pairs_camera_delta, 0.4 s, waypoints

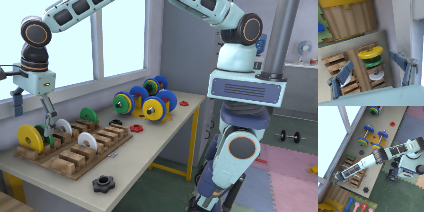R -391 54 614, -29 87 41, -87 -41 27, 125. Base. Camera 377, 5 -95 -31

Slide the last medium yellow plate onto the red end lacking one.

position x=-18 y=+54 z=+25 rotation rx=-0.5 ry=-0.5 rz=-0.2 | base forward=+0 left=+0 turn_left=+0.0
